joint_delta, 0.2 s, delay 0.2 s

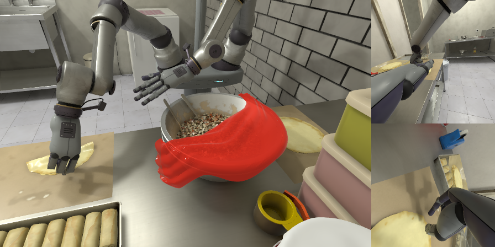R joints 19 52 71 -60 22 -1, 670 -542 33, -6 -51 -86, 95 22 -20, 3, tips 16 33 137, 24 69 138, 6 37 98, -11 31 89. L joints -38 52 112 -58 -25 53, 415 -250 102, -28 -43 -86, -61 77 -19, 34, tips 61 -114 82, 33 -159 106, 5 -170 111, -22 -162 105. Camera 1119 -273 486, -79 14 -60, 16 99 2

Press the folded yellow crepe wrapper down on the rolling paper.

R545465572525340526501i500500500m500499500r500500500 L500500500501500500499t501500500i500500500m500500500r500500500
